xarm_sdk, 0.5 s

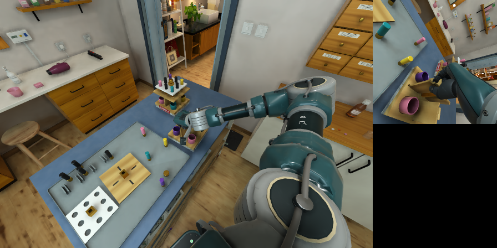R 525 -347 145, 17 -33 -93, 95 29 7, 0, tips 16 41 124, 17 56 125, 6 45 63, -10 43 56, -22 42 51. Base. Head -39 48. Camera 157 -56 715, 50 -42 -76, -63 -78 2
arm.set_servo_cartesian([525.1, -347.1, 144.8, 175.5, 21.3, 105.5])
arm.set_gripper_position(0)
arm.move_thumb(16.4, 41.3, 124.0)
arm.move_index(17.5, 56.2, 125.2)
arm.move_middle(6.5, 45.3, 63.1)
arm.move_ring(-9.8, 42.6, 55.7)
arm.move_little(-22.1, 41.9, 51.0)
base.move(0.0, 0.0, 0.0)
head.move(-39.1, 47.9)

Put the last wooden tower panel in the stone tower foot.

arm.set_servo_cartesian([524.4, -346.0, 140.8, 176.1, 17.7, 105.6])
arm.move_thumb(20.0, 61.2, 115.2)
arm.move_index(19.8, 36.2, 115.9)
arm.move_middle(6.5, 45.0, 63.3)
arm.move_ring(-9.9, 42.8, 55.4)
arm.move_little(-21.7, 41.9, 51.0)
